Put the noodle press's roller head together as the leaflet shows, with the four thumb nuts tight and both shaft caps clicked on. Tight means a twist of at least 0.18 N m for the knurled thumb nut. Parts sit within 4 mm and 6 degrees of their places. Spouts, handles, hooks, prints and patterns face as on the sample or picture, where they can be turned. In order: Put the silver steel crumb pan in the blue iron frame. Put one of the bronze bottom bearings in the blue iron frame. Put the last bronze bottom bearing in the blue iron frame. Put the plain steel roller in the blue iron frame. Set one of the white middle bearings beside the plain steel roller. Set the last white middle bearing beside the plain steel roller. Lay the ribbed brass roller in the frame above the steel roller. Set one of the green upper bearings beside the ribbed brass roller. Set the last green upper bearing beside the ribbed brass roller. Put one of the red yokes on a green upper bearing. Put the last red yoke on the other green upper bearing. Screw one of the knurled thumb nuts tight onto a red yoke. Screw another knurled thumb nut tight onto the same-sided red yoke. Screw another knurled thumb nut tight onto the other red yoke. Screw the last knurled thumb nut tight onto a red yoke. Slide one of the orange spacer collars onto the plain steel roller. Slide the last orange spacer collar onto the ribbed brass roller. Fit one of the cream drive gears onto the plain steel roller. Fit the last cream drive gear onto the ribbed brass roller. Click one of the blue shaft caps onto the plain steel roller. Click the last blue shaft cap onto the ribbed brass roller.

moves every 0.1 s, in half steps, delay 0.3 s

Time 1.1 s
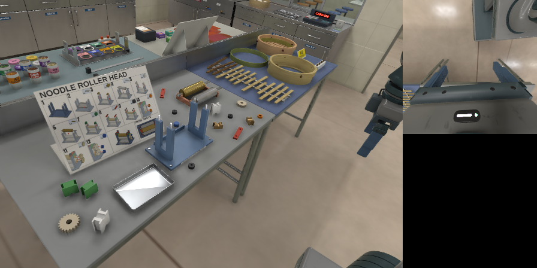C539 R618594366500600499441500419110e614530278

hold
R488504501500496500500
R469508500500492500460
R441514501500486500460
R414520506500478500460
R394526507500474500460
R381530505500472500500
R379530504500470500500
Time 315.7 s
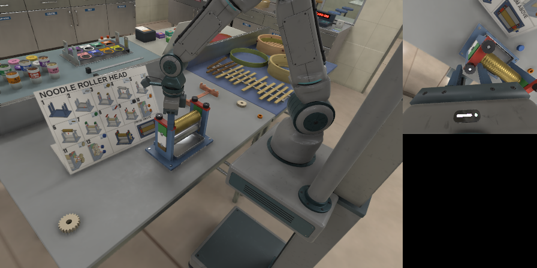C539 R490637421501600500501500600036e546513406

hold
R500500500500456500500
R500500500500410500500
R499500502500392500500
R500500500500392500500
R500500500500394500500
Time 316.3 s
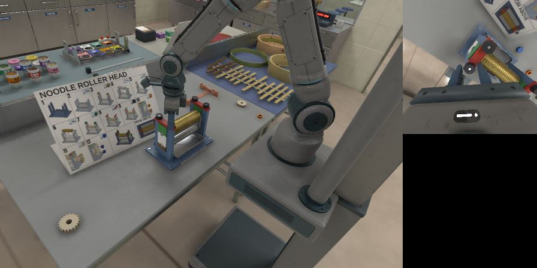C539 R490637421501600501478500598036e547513408

R500500500500392500500
R502500501500392500500
R502500501500394500500
R500500500501394498500
R500500500501392498500
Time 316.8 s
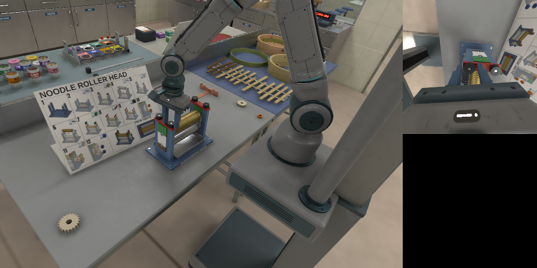C539 R490637421500600501409500542036e548513414

R500500500498392499500
R500500500498392499500e505506538
R500500500500394500500
R500500500500394500500
R500500500500392500500
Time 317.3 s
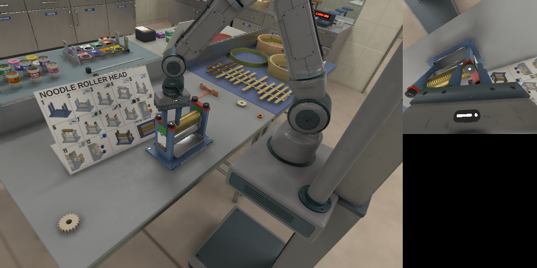C539 R490637421501600500423501436036e549514423

R500500500500392500500
R500500500500394500500
R500500500500394500500e505514543
R500500500500392500500
R502500501500392500500
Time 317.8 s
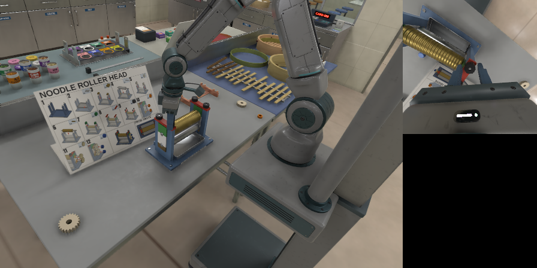C539 R490637421501600500504500400036e550515430

R500500500500394500500
R500500500500394500500
R500500500500392500500
R500500500500400500500e502526546
R500500500500438500500
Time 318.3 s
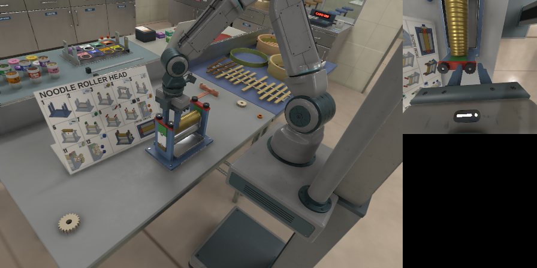C539 R490637421500600500587500451036e552519441

hold
hold
R500500500500500500479
hold
hold
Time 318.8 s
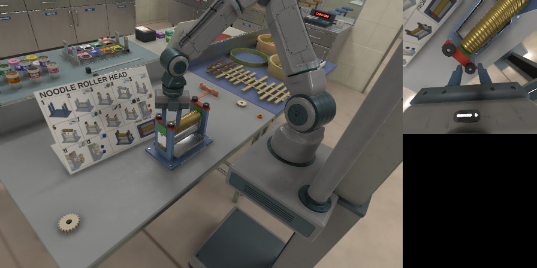C539 R490637421500600500599500517036e552524450

hold
R500500500500508500500
R500500500500546500500
R500500500500586500500
R500500500500604500500
R498500499500608500500
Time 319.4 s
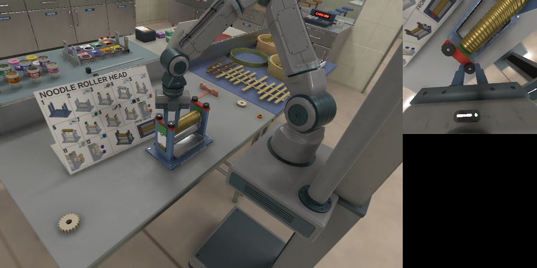C539 R490637421501600500599499516025e552524450

R500500500500610500500
R500498500500608500500
R500498500500606500500e497488465
R500498500500608500500
R500500500500608500500
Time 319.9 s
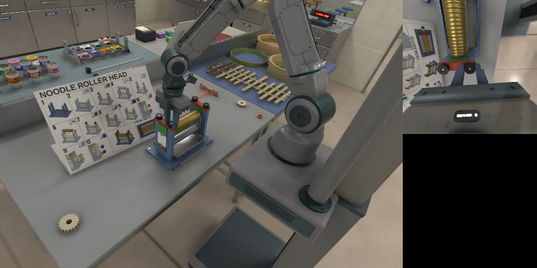C539 R490638421501600500573500431025e551518438

R500500500500608500500
R500500500500608500500
R500498500500608500500
R500498500500608500500
R500498500500608500500
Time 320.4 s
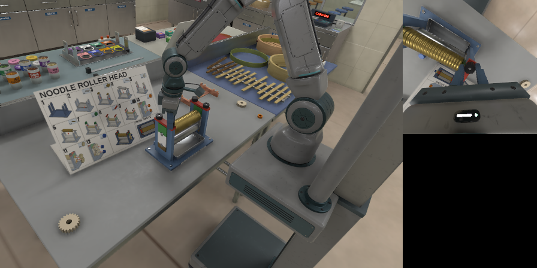C539 R490638421501600500481500402026e550515428

R500500500500606500500
R500500500500608500500e497496476
R500500500500608500500
R500500500500608500500
R498500499500608500500
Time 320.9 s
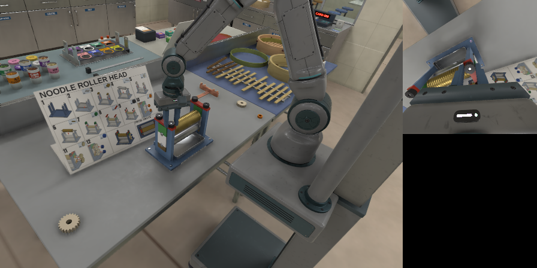C539 R490637421501600500407501463026e549513419

R498498499502600501500
R499498502502564501500
hold
R499500502500504500500
hold
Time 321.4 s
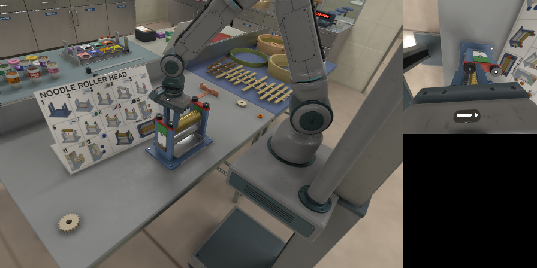C539 R490637421501600500421500561025e547513411

R500500500500506500500
R500500500500538500500
R500500500500566500500
R500500500500552500500
R499500502500522500500
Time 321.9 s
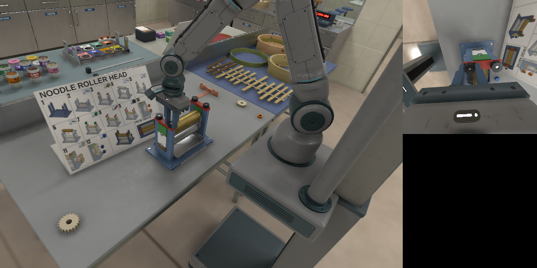C539 R490637421501600500427500569025e547513410

hold
hold
R500500500500500500511
hold
hold
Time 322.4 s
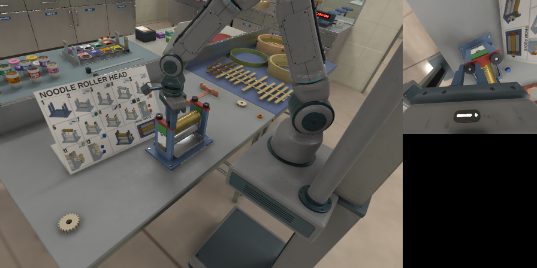C539 R490637421501600500450500587025e547513409

hold
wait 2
R502500501500456500500
R502500501500410500500e505500530
R501498503500394500500
R499500502500392500500
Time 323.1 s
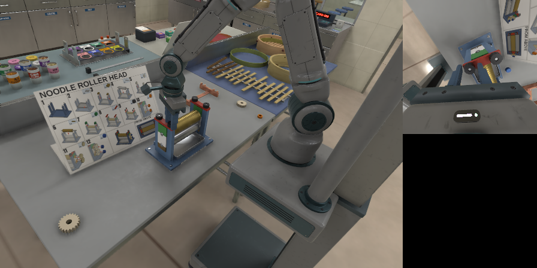C539 R490637421501600500450500587036e547513409

R498500499500392500500
R500500500500394500500
R502500501500394500500
R500500500500392500500
R500500500498392499500
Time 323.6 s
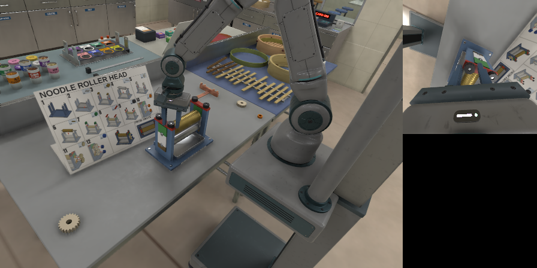C539 R490637421501600501401501511036e548513416

R500500500498392499500e505506538
R500500500500392500500
R500500500500400500500
R500500500500438500500
hold
